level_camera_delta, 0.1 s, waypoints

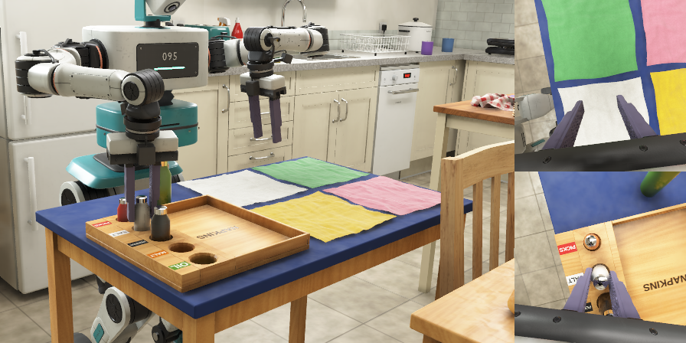R -216 415 1185, -4 99 13, 93 -1 36, 32. L 39 347 1656, 13 98 11, 66 0 -75, 64. Base. Camera 480, 1 26 97, 100 -3 0

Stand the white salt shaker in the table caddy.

R500505500500500500494 B500500500
